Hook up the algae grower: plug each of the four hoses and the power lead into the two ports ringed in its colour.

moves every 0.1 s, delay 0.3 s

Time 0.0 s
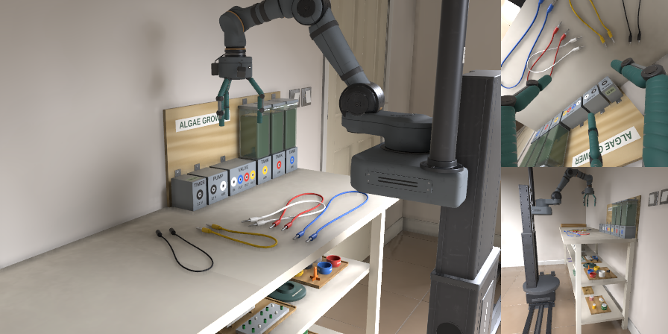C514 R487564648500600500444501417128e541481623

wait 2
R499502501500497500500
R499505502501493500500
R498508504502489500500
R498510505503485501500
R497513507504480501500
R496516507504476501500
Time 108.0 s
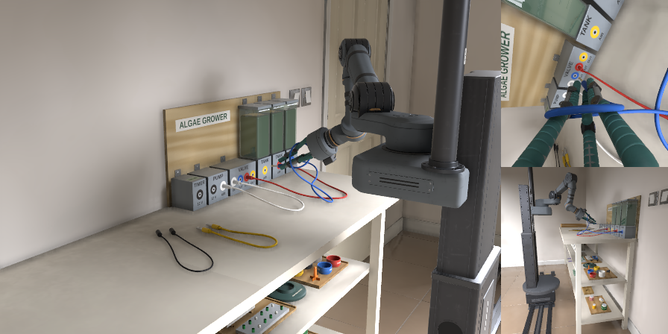C514 R522613700427550546566538565016e576518679

R476514507500503505500
R484509506500502503500
R491504503
hold
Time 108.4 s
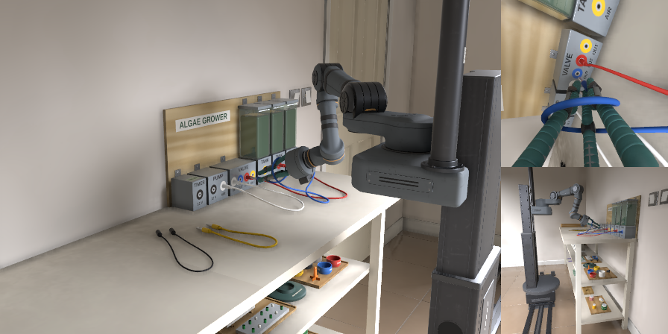C514 R507623701425542551566545560016e560534678

hold
hold
R497501502501501500500
R493502503
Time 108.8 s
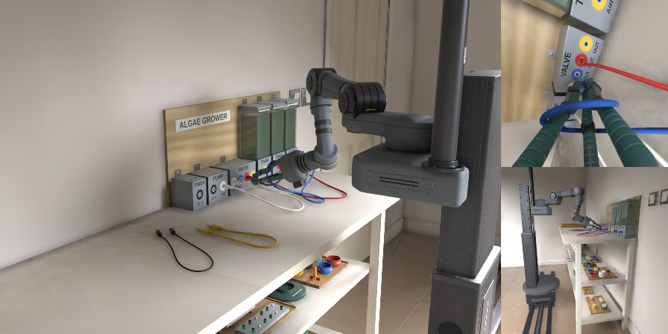C514 R505624702425542552566546559016e557535677

R491502504500501500500
R491500505
R491499506
R491500506
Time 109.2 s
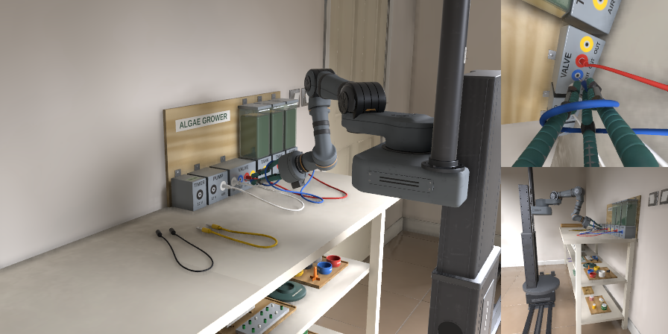C514 R502625703426541553567545559016e555536676

R490500507
R488499507
R489498507
R488497507501500501500
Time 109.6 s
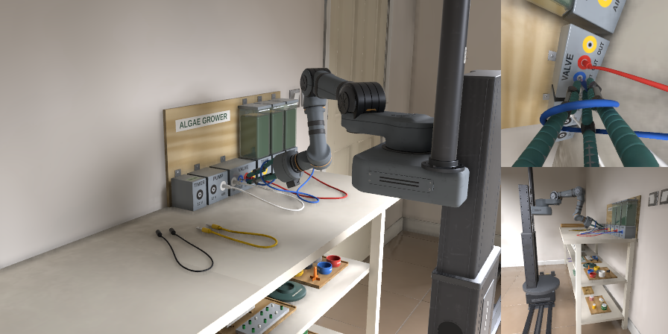C514 R498625706426542552567545559016e551535675

R487497508502500502500
R485497509503500503500
R483497510
R481497511503500503500
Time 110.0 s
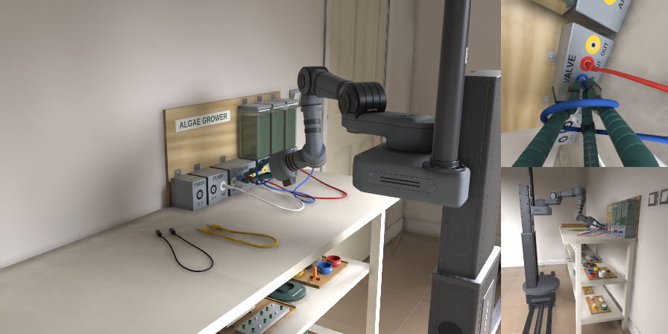C514 R496625707426542552567545558016e549535674

R480497512
R479497513503500504500
R479496513
R479496512
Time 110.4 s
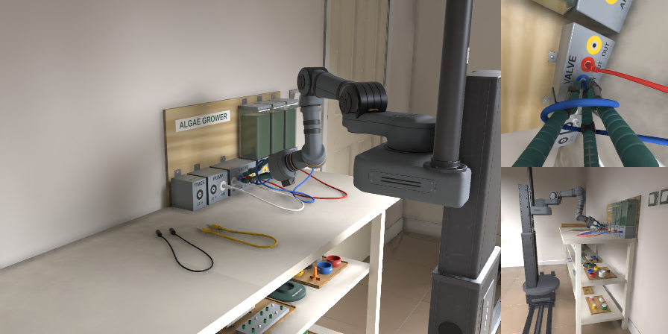C514 R495625708426542553567545558016e548535674

hold
R483495508
R488496506
R494498503
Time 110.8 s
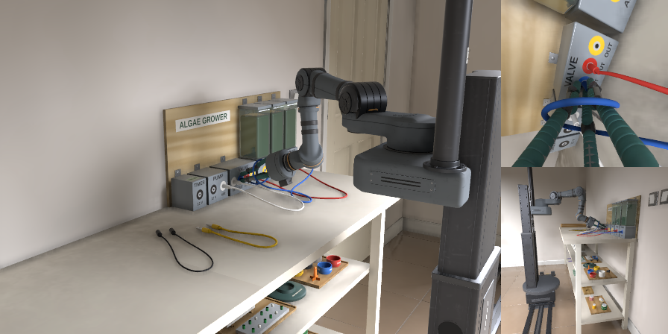C514 R493625709426541553567546558016e547536673

R499499501
R502499499
R503499498
hold
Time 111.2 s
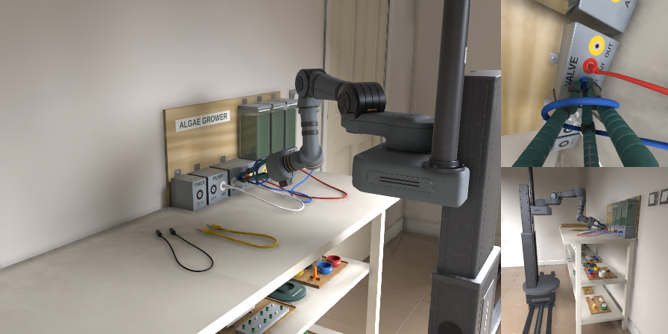C514 R493625709425539553566546559016e548537674

hold
R496498502
R489496505
R485496509
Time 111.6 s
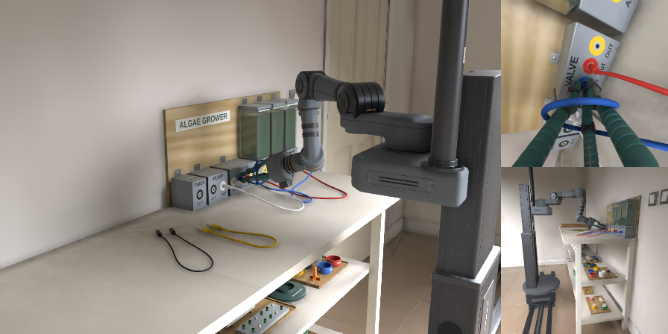C514 R493625709425538553566546560016e549537674

R483496511
R482496511
R481496510
R481495509
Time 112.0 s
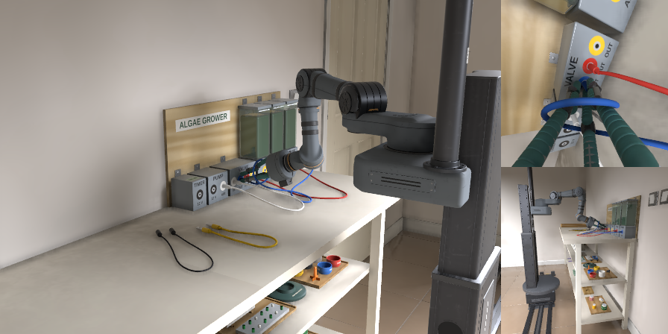C514 R493625709426541553567546558016e547536673

hold
hold
R487497506
R493498504
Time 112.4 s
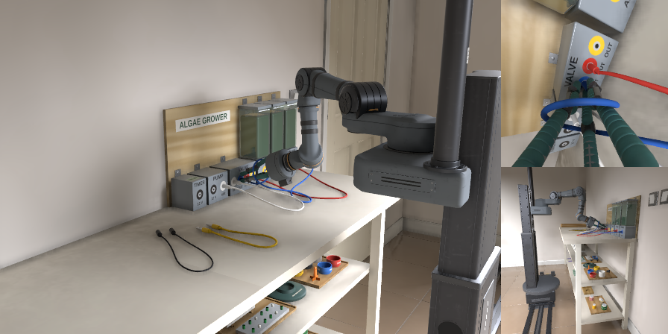C514 R493625709426542553567546558016e547535673

R498499502
R501499500
R501500499
hold
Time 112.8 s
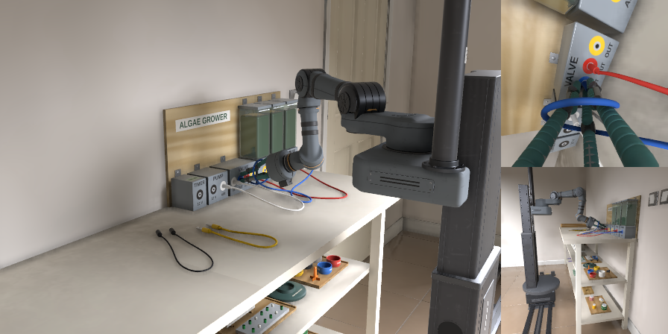C514 R493625709425539553566546559016e548537674

hold
R501499499500500500513
hold
hold
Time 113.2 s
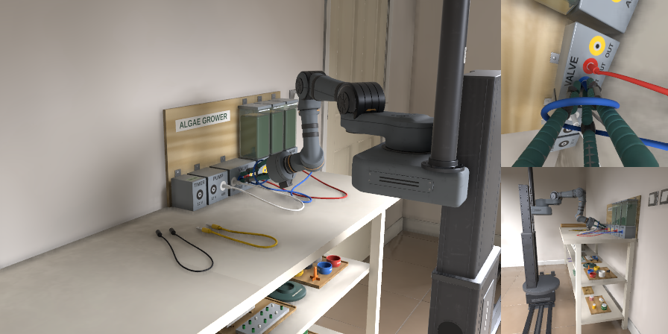C514 R493625709425538553566546560016e548538674

R501500500
hold
hold
R502498500
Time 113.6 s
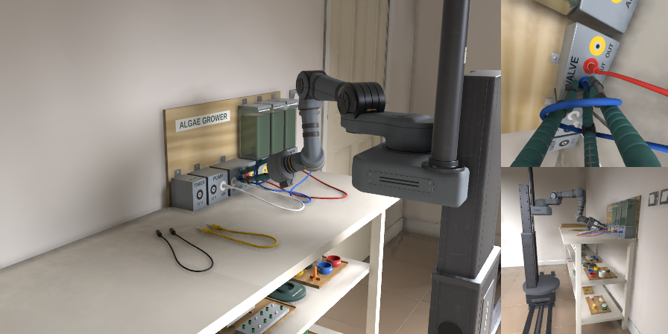C514 R494625709425538553566546560029e549537674

R503493498
R507489496499500500500
R511487493498499499500
R516486491497500497500
R518487488497500495500
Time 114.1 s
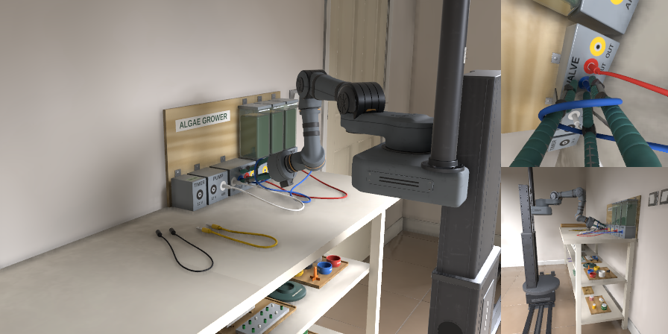C514 R494623708425538553566546560029e550535674

R520489485495499492500
R524491484493499489500
R527492483491500486500
R526493482490500485500
